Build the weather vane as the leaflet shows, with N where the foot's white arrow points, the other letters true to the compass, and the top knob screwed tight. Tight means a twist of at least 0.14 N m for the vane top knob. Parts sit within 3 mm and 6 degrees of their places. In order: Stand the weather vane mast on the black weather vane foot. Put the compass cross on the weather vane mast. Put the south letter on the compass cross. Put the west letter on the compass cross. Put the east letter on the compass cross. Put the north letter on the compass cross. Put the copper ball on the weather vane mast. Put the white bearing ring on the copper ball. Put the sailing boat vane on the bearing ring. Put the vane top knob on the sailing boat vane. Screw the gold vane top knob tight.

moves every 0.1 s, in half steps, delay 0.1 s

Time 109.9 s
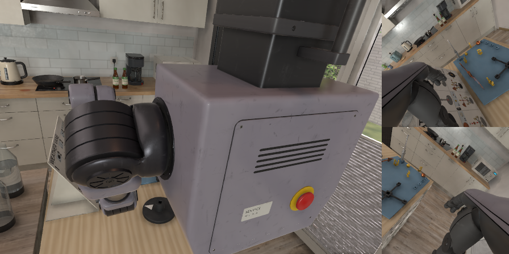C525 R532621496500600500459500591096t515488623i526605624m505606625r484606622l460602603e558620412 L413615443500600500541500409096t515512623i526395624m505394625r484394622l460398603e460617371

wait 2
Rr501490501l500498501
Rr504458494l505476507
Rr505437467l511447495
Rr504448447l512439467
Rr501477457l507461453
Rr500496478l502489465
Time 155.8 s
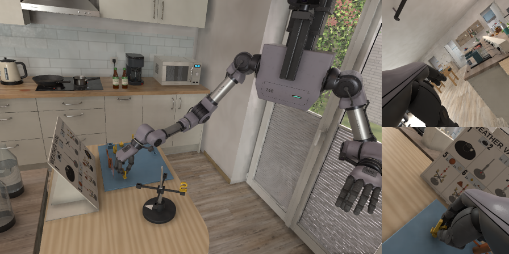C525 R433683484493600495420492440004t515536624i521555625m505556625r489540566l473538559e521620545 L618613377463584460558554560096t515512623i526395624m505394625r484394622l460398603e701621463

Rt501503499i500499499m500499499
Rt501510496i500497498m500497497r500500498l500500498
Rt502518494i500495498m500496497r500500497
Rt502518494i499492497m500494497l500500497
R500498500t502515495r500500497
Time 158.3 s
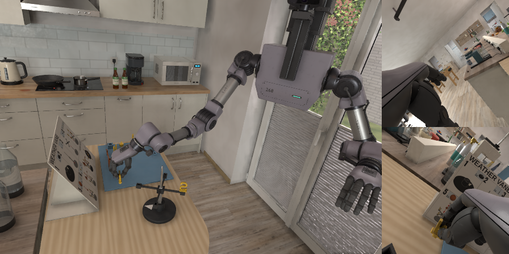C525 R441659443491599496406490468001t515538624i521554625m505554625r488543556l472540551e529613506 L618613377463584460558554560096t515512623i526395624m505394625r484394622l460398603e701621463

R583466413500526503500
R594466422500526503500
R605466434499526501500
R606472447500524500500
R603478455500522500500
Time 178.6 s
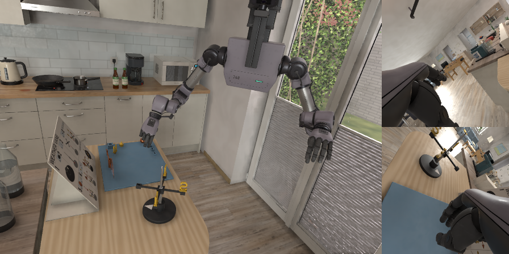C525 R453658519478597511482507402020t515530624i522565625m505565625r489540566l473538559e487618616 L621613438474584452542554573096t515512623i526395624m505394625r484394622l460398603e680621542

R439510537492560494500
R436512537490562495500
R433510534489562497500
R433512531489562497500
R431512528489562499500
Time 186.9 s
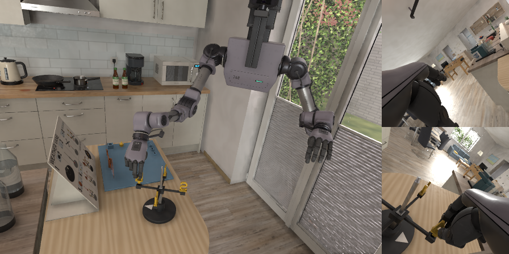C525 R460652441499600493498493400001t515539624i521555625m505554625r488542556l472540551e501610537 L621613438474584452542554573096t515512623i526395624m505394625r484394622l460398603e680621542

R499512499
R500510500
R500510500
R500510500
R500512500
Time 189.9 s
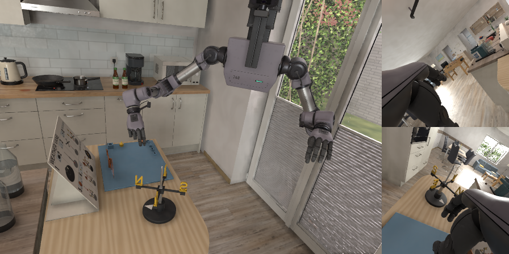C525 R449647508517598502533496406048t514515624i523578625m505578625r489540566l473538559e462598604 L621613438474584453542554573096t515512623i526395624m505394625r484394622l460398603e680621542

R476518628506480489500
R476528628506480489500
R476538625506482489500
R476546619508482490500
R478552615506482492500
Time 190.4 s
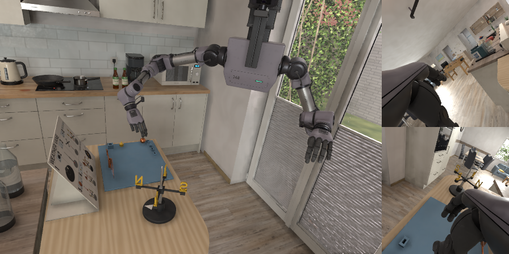C525 R443655541524596512549498413048t514515624i523578625m505578625r489540566l473538559e452570617 L621613438474584452542554573096t515512623i526395624m505394625r484394622l460398603e680621542

R479556617506482492500
R479556617507482493500
R479558617510480493500
R481558604509482495500
R483558591506486495500
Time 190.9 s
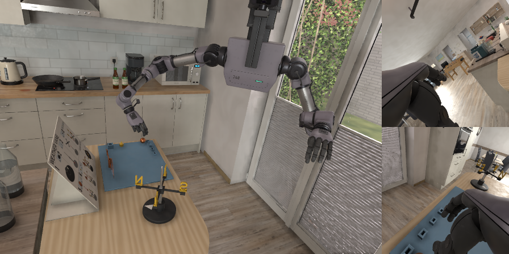C525 R438670571528594521562499422048t514515624i523578625m505578625r489540566l473538559e456578620 L621613438474584452542554573096t515512623i526395624m505394625r484394622l460398603e680621542

R489554556506492497500
R496546522503496500500
R500530503
R499510501
hold
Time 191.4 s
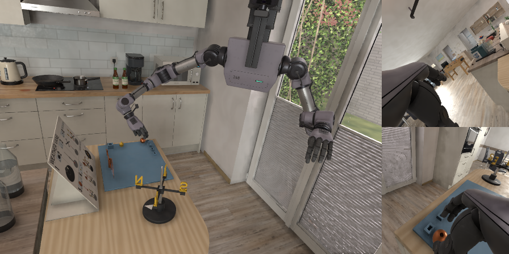C525 R437679579528593524565500424048t514515624i523578625m505578625r489540566l473538559e460589618 L621613438474584452542554573096t515512623i526395624m505394625r484394622l460398603e680621542

hold
R499518499
R497536500
R500544500
R500540500
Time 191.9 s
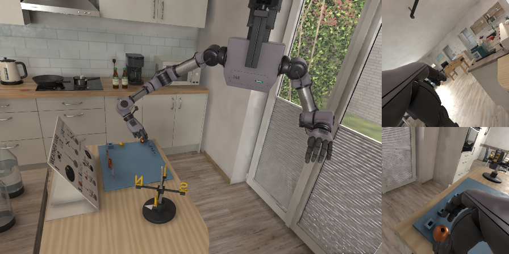C525 R437685579528593524565500424048t514515624i523578625m505578625r489540566l473538559e463596614 L621613438474584452542554573096t515512623i526395624m505394625r484394622l460398603e680621542

R500524500
hold
hold
R499500499t501502500i500499500m500499500
Rt501505500i500495500m500495500
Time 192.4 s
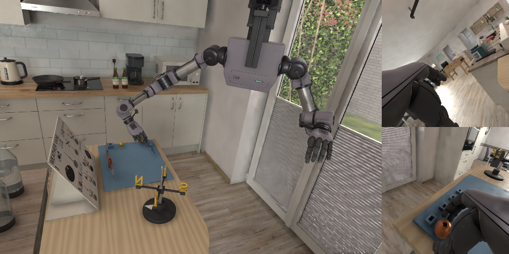C525 R436688579528593524565500424047t515515624i523578625m505578625r489540566l473538559e464599611 L621613438474584452542554573096t515512623i526395624m505394625r484394622l460398603e680621542

hold
Rt500504500i500496500m500495500
Rt500504500i500496500m500495500
Ri500496500
Rt500503500i500496500m500495500
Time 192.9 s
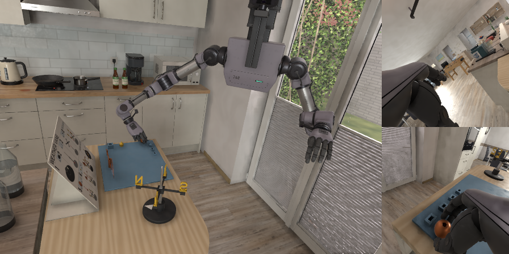C525 R436688578528593524565500424034t515522624i523571625m505570625r489540566l473538559e464599611 L621613438474584452542554573096t515512623i526395624m505394625r484394622l460398603e680621542

Rt500503500i500496500m500495500
Rt500503500i500496500
Rt500499500i500499500m500501500
Rt500506499i500499500m500498499r500500499
Rt501513498i500496499m500494498r500500497l500500498
R500498500t501515497i500494499m500493498
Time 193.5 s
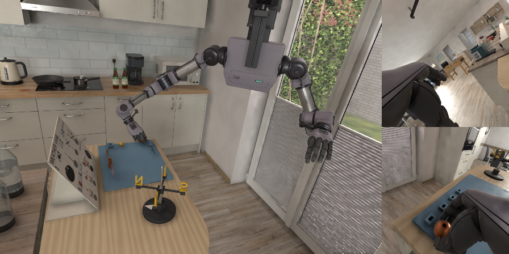C525 R436688579528593524565500424030t515523624i522568625m505568625r489540566l473538559e464599611 L621613438474584452542554573096t515512623i526395624m505394625r484394622l460398603e680621542

R500486500t501511498i500495499m500494498r500500497l500500497
R500472500t500511498i500494499m500492498r500500497
R499458501l500500498
R500452500r500500497l500500498
R500458500
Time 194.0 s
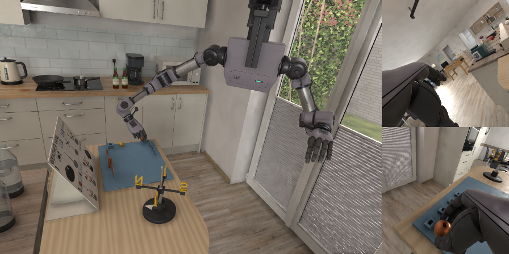C525 R436682579528593524565500424029t515523624i522567625m505567626r489540561l473538555e461591617 L621613438474584452542554573096t515512623i526395624m505394625r484394622l460398603e680621542

R501464499t502513497r500501497l500501498
R501480501r500501497l500501498
R500494500l500501498
R501500499500500497500t501512497r500501498l500501498
hold
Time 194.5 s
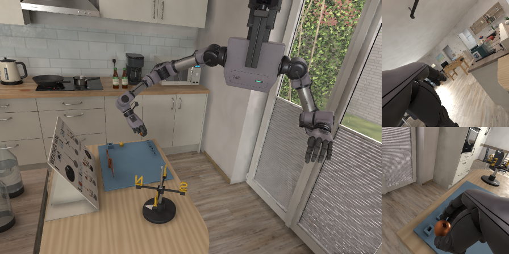C525 R437676579528593524565500424028t515524624i522567625m505567626r488541557l473539552e459585619 L621613438474584452542554573096t515512623i526395624m505394625r484394622l460398603e680621542

hold
R499500501
hold
R503496489500502500500
R510486466500506500500
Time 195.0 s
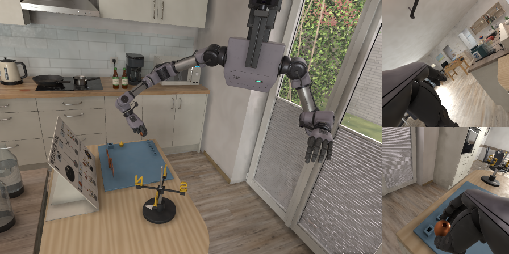C525 R437675578529593524565500424028t515524624i522567625m505567626r488542556l472539551e459585619 L621613438474584452542554573096t515512623i526395624m505394625r484394622l460398603e680621542

R518476437501510501500
R527468413500514503500
R534462395499518501500
R536458388499520499500t501514497i500494498r500501500l500501499
R536458386499520499500t501516496i500493498m500492497
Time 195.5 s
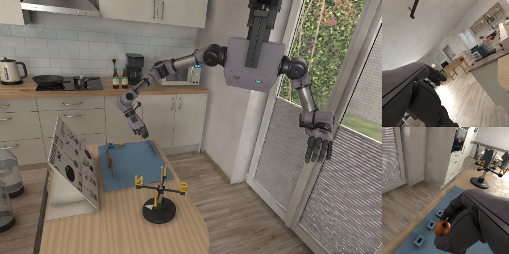C525 R444667555531593521555501416028t515524624i522567625m505567626r488542556l472540551e457582618 L621613438474584452542554573096t515512623i526395624m505394625r484394622l460398603e680621542

R538456381499520501500t501517496m500491497
R538456384499520501500t501515497m500492497
R538456381497520500500t501517496m500491496
R538458384497520500500t501515497m500492497
R539458383499520501500t502517496m500491497
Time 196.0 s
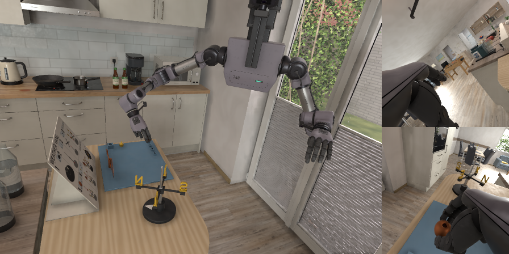C525 R454655524534593514539500408028t515524624i522567625m505567625r488543556l472540550e461594610 L621613438474584452542554573096t515512623i526395624m505394625r484394622l460398603e680621542

R538458384500520500500
R536458386500520500500t501512498i500495499m500493498
R538458384499520501500
R539456383499520501500t501513497
R539456383499518501500t501515496i500494498m500492497
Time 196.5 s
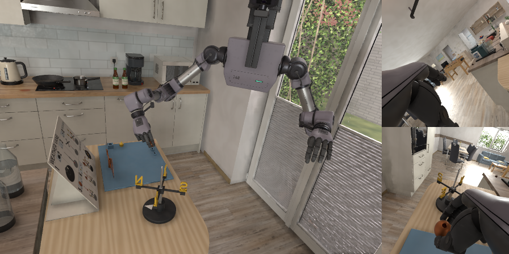C525 R465644493536593508521500402028t515524625i522567625m505567626r488543556l472540550e473612586 L621613438474584452542554573096t515512623i526395624m505394625r484394622l460398603e680621542

R538458384500518503500t502517495i499493498m500491496
R536458386500520503500
R539456383501520501500
R536458386501518501500
R539458383499518501500
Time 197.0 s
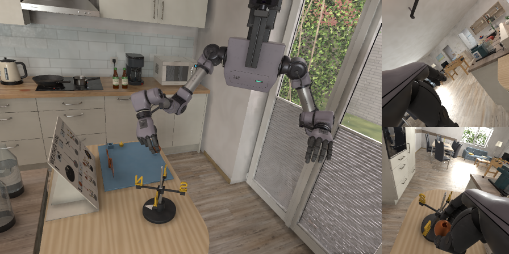C525 R474632462536593502504501400028t515524624i522567625m505567625r488543556l472540550e491615552 L621613438474584452542554573096t515512623i526395624m505394625r484394622l460398603e680621542

R538462390499518501500
R534468398500518503500
R525488423500514503500
R513514455
R503528486499504501500
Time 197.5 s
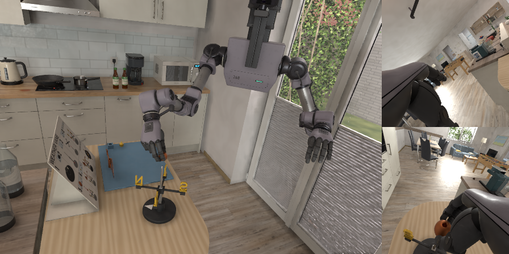C525 R482627439535593498491501400028t515524624i522567625m505567625r488543556l472540550e503606532 L621613438474584452542554573096t515512623i526395624m505394625r484394622l460398603e680621542

R500520497499502501500
Rt501514497i500494499m500492498
Rt501511498i500495499m500493498
hold
hold
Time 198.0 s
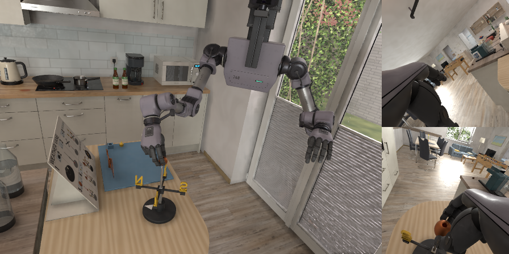C525 R482630439535594497490500400028t515524624i522567625m505567626r488543556l472540550e504607532 L621613438474584452542554573096t515512623i526395624m505394625r484394622l460398603e680621542

hold
R499500501
hold
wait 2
R500504500
R500508500
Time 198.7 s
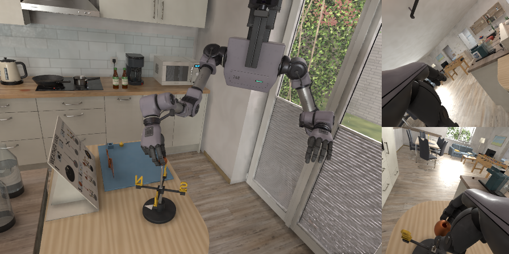C525 R482630439535594497490500400028t515524624i522567625m505567625r488543556l472540550e504607533 L621613438474584452542554573096t515512623i526395624m505394625r484394622l460398603e680621542

R500510500501500499500
R500510500
R500508500
R500510500
R500510500
